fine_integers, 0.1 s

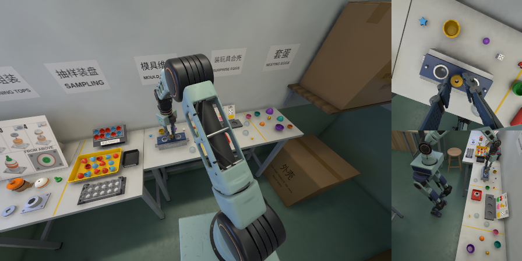R 568 194 880, 0 0 -100, 69 -72 0, 29. Base. Head -9 46. Camera -1 123 1493, 69 -10 -72, -15 -99 0
56841,19434,87953,-29113,-11747,63,2895,0,0,0,-1484,8048

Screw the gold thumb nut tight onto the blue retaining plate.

56830,19324,87770,-29060,-11875,63,4395,-7,0,-1,-1458,8053
